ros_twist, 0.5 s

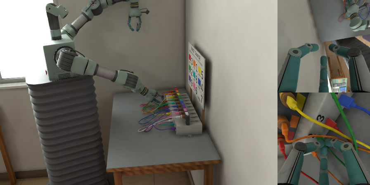R 657 -107 37, 72 -25 -65, -61 22 -76, 3, tips 0 -7 144, 9 6 146, -9 5 145. L 601 178 527, 0 0 -100, 0 -100 0, 30, tips 0 23 147, 20 -11 147, -20 -11 147. Camera -118 -1737 902, 32 86 -39, 93 -37 -7

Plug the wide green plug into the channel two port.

right_twist: {linear: {x: -0.002, y: 0.000, z: 0.001}, angular: {x: 0.00, y: 0.00, z: 0.00}}
right_gripper: {position: 0.031}
right_thumb: {thumb_x: 0.000, thumb_y: -0.032, thumb_z: 0.006}
right_index: {index_x: 0.035, index_y: 0.020, index_z: 0.009}
right_middle: {middle_x: -0.033, middle_y: 0.019, middle_z: 0.009}
left_twist: {linear: {x: -0.003, y: 0.000, z: 0.001}, angular: {x: 0.00, y: 0.00, z: 0.00}}
left_gripper: {position: 0.031}
left_thumb: {thumb_x: 0.000, thumb_y: 0.000, thumb_z: 0.000}
left_index: {index_x: 0.000, index_y: 0.000, index_z: 0.000}
left_middle: {middle_x: 0.000, middle_y: 0.000, middle_z: 0.000}
